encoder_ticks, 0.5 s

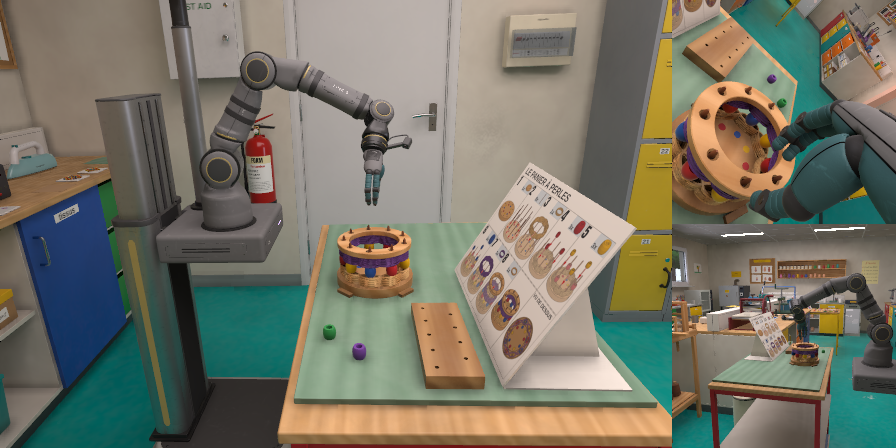R joints -8 20 -8 98 -38 77 116, 457 -108 189, -3 -7 -100, -20 -98 7, 39, tips 12 13 105, 20 66 106, 5 66 106. Torso joints 531. Base. Camera 438 -1157 495, -7 94 -33, 100 6 -3
1955,2280,1957,3162,1611,2919,3366,39,12,13,105,20,66,106,5,66,106,531,0,0,2048

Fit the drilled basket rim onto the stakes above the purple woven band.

1875,2183,1998,3259,1632,2993,3454,40,12,13,105,20,65,106,5,66,106,531,0,0,2048
